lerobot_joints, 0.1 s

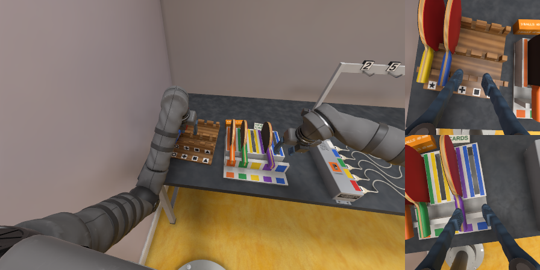R joints 84 50 -91 110 -141 88 34, 584 -217 930, 38 3 -92, 8 -100 0, 42. L joints 33 3 -9 108 66 -151 -106, 607 200 937, 45 1 -89, 2 -100 0, 42. Camera 100 18 1430, 70 16 -70, 23 -97 0
{"right_j1.pos": 83.6, "right_j2.pos": 49.5, "right_j3.pos": -90.8, "right_j4.pos": 110.0, "right_j5.pos": -140.8, "right_j6.pos": 87.9, "right_j7.pos": 33.6, "right_grip.pos": 34, "left_j1.pos": 32.7, "left_j2.pos": 2.7, "left_j3.pos": -9.1, "left_j4.pos": 108.4, "left_j5.pos": 66.3, "left_j6.pos": -151.3, "left_j7.pos": -105.9, "left_grip.pos": 34}

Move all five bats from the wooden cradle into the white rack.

{"right_j1.pos": 83.6, "right_j2.pos": 49.5, "right_j3.pos": -90.9, "right_j4.pos": 109.9, "right_j5.pos": -140.8, "right_j6.pos": 88.0, "right_j7.pos": 33.6, "right_grip.pos": 34, "left_j1.pos": 33.4, "left_j2.pos": 9.6, "left_j3.pos": -4.9, "left_j4.pos": 105.0, "left_j5.pos": 69.3, "left_j6.pos": -145.5, "left_j7.pos": -113.9, "left_grip.pos": 34}
